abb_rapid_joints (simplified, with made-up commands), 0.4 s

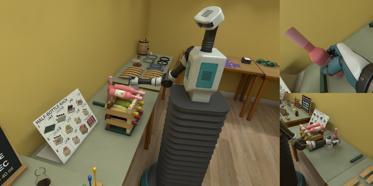R joints 21 25 58 103 -22 -3, 625 -344 108, 66 71 -26, 73 -68 -1, 50, tips 14 13 124, 21 78 125, 4 79 126, -13 79 122, -27 87 110. Torso joints 441. Base. Camera 327 1061 902, 2 -88 -48, -100 -7 7
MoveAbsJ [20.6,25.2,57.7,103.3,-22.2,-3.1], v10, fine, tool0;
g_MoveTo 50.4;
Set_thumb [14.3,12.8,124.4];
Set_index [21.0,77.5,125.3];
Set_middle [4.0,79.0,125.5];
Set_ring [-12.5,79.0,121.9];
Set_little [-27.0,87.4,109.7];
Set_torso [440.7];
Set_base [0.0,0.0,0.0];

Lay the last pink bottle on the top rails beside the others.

MoveAbsJ [17.1,25.2,68.4,85.2,-20.3,17.2], v200, fine, tool0;
g_MoveTo 35.8;
Set_thumb [17.6,47.8,115.6];
Set_index [20.1,59.6,122.2];
Set_middle [4.6,66.9,122.5];
Set_ring [-12.8,74.1,121.8];
Set_little [-27.0,88.9,109.7];
Set_base [-0.1,0.0,0.0];
